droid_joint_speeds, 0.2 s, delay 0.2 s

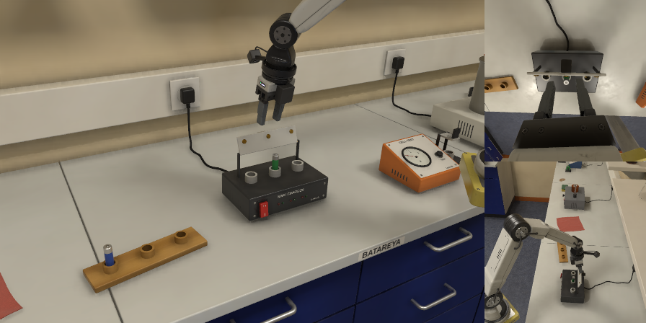R joints 7 25 107 -9 39 36, 573 -79 1046, 17 -12 -98, -61 -80 -1, 33. Camera 375 803 1387, 25 -86 -45, -96 -28 1

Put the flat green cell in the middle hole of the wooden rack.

[-0.05, 0.06, 0.29, -0.45, -0.55, 0.22, 0.56]
